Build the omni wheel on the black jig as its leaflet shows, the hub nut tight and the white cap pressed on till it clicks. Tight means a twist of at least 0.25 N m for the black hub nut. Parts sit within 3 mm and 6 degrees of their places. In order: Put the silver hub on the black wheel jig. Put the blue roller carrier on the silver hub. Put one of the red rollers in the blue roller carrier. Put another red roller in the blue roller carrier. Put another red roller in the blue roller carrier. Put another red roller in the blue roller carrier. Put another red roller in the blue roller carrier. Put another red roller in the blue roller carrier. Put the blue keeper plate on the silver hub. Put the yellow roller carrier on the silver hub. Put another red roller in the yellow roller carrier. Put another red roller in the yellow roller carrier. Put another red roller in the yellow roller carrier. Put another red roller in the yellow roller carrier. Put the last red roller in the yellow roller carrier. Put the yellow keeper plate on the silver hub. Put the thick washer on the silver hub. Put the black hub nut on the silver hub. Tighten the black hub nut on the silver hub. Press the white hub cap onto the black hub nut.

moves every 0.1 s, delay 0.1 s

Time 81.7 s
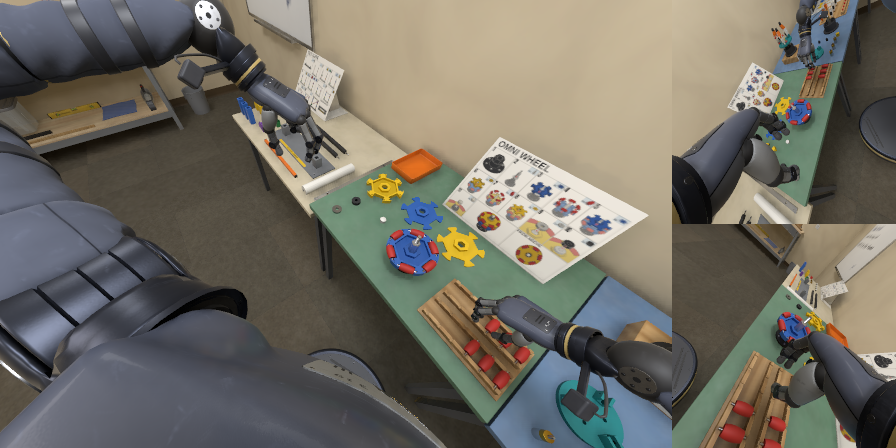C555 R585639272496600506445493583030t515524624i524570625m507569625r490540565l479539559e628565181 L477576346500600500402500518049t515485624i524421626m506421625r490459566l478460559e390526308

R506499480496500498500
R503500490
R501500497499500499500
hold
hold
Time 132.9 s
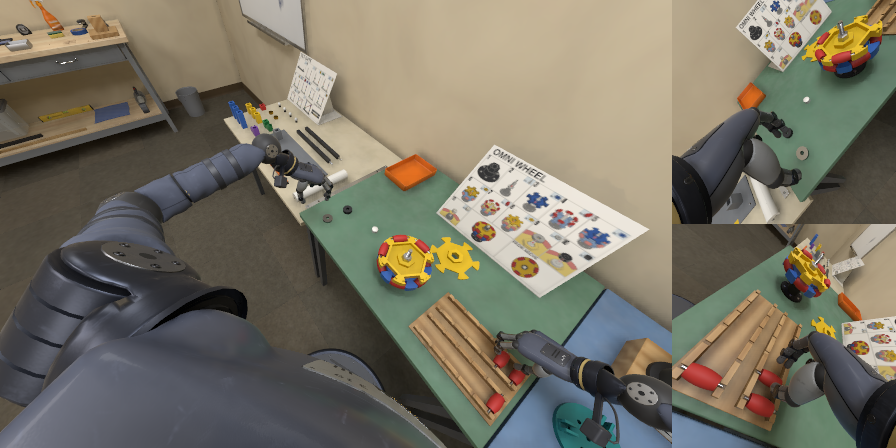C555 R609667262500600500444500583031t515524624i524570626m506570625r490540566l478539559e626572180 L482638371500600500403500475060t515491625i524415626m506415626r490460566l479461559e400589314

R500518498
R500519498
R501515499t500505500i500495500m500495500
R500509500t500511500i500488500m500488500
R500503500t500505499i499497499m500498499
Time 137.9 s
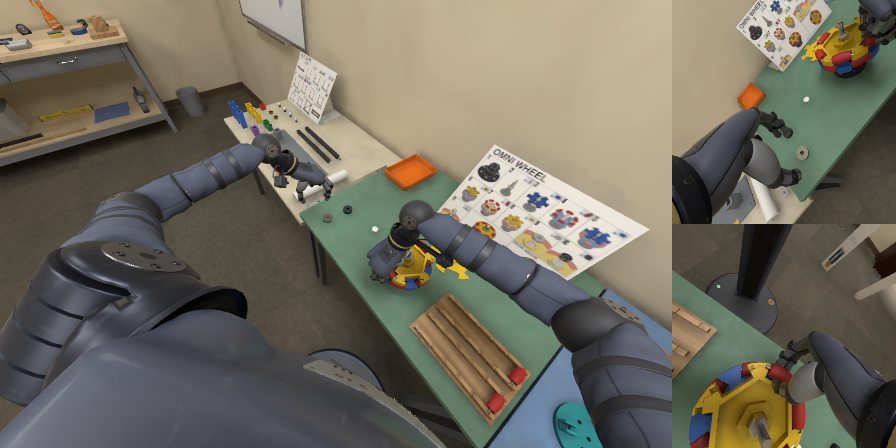C555 R537653314526594520422533446019t516530624i524564625m506564625r489543556l478542551e595593264 L482638371500600500403500475060t515491625i524415626m506415626r490460566l479461559e400589314

hold
Rt501506499i500497499m500497499
R500499500t501500500i500501500m500499500
Rt500498500i500502500m500502500
R501498500500501501500t500498500i500503500m500503500
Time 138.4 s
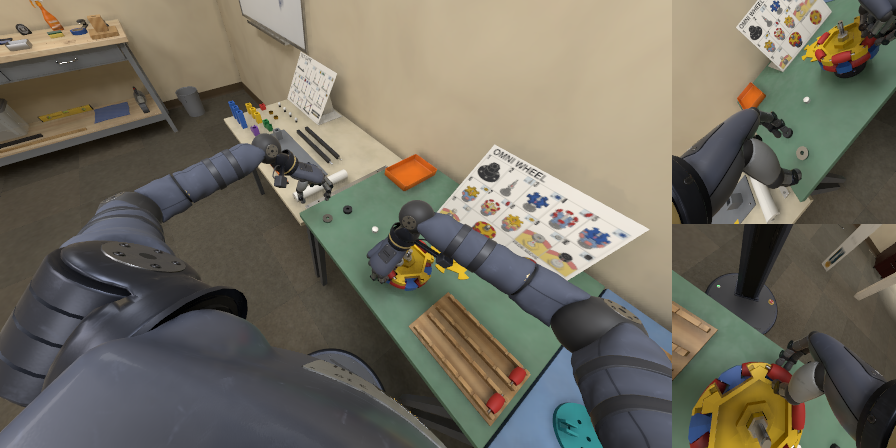C555 R537653314526594520422533446021t516529624i524565625m506565625r489543556l478542551e595593264 L482638371500600500403500475060t515491625i524415626m506415626r490460566l479461559e400589314

R501487499500502501500t500497500i500504500m500504500
R503477496500503501500i500503500
R510479487500509502500t500497500r500500503l501498502
R518487477501515503500t499498500m500501500r500499504l500499503e529497475
R522493472501516504500i500501500r500498507l501498506
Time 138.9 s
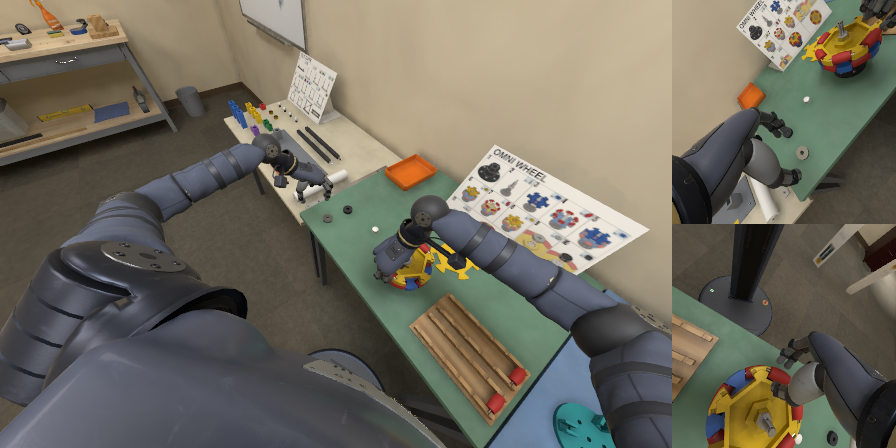C555 R540645310526595518416531455029t516525624i524569625m506569625r490542558l478541552e600591261 L482638371500600500403500475060t515491625i524415626m506415626r490460566l479461559e400589314

R524497471500516504500l500499504
R524500471500517504500t500499500r500500503
R523502471500517504500r500500502l500500502
R523503471500517504500r500500502
R523504471500517504500
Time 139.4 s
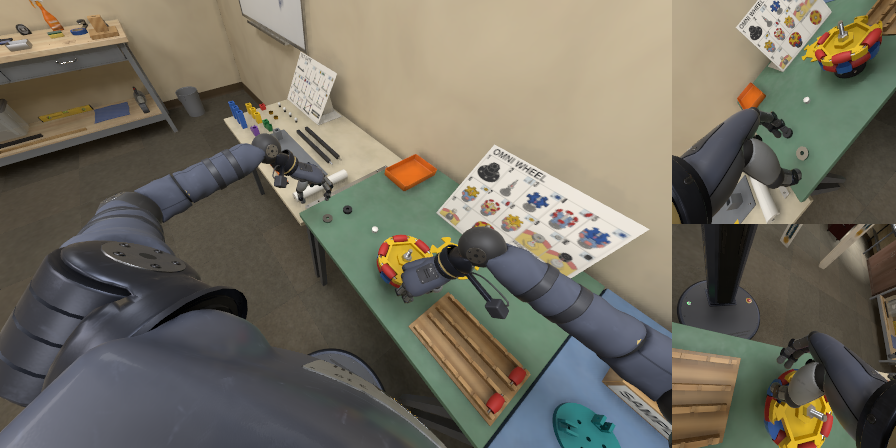C555 R553644293523597511404524485031t515524624i524570625m506569625r490541564l478539557e616592240 L482638371500600500403500475060t515491625i524415626m506415626r490460566l479461559e400589314

R523505471501517504500r500500502l501500501
R523505471501517504500r500499501l501500501
R524505471500517504500
R524506471500517504500
R523507471500516504500
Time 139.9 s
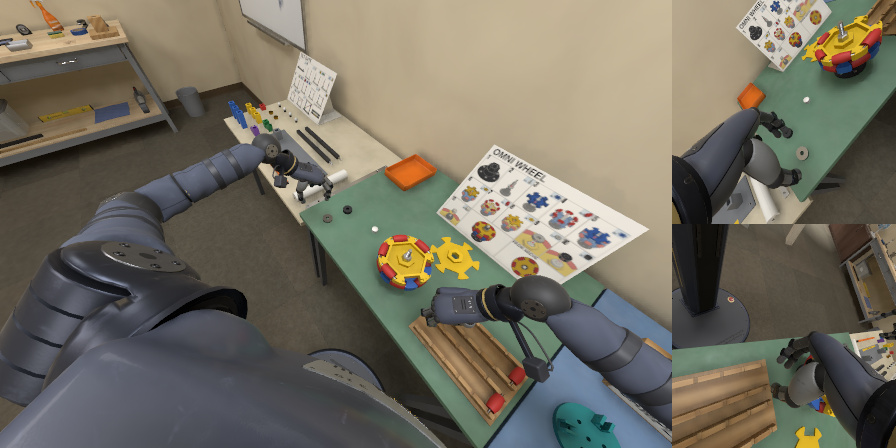C555 R565647277518598505403517517031t515524624i524570625m506569625r490540566l479539559e625588213 L481638371500600500403500475060t515491625i524415626m506415626r490460566l479461559e400589314

R523507471501516504500
R523507471501517504500
R523508471500517504500
R523509471500517504500
R523509471500517504500
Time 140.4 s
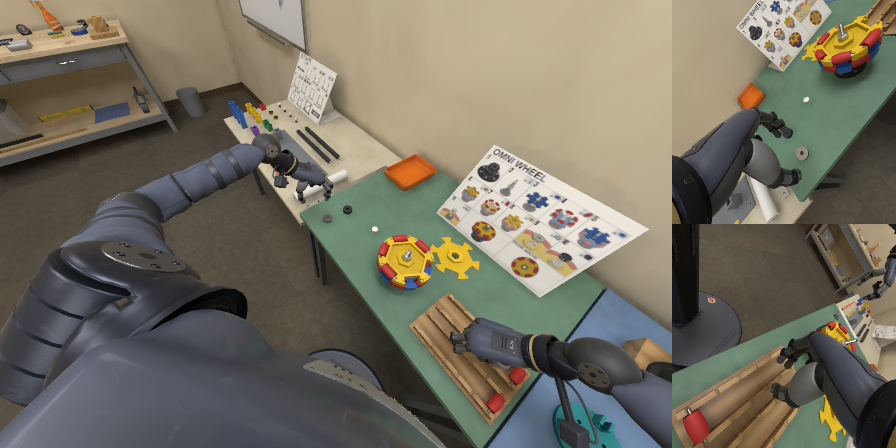C555 R578651261511599501413509548031t515524624i524570625m506569625r490540566l479539559e628576187 L481638371500600500403500475060t515491625i524415626m506415626r490460566l479461559e400589314

R523510471501517504500
R523511471501516504500
R523512472500516504500
R522513473500516504500
R518516478501515503500
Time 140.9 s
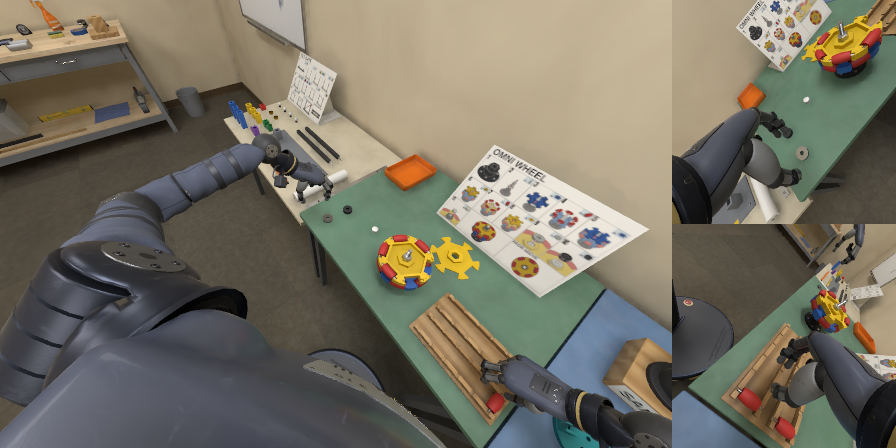C555 R590657245503600500432502573031t515524624i524570625m506569625r490540566l479539559e625559172 L482638371500600500403500475060t515491625i524415626m506415626r490460566l479461559e400589314

R514519483501512502500
R508519490500506501500
R503516497
R500510500
R499503500500500500500
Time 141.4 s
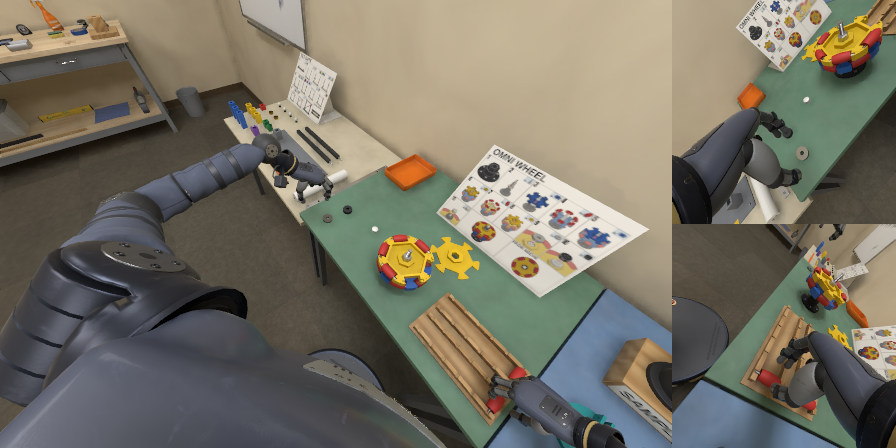C555 R595667239500600500443500582031t515524624i524570625m506569625r490540566l479539559e625558171 L481638371500600500403500475060t515491625i524415626m506415626r490460566l479461559e400589314

hold
hold
R501509498
R501517497
R500518498
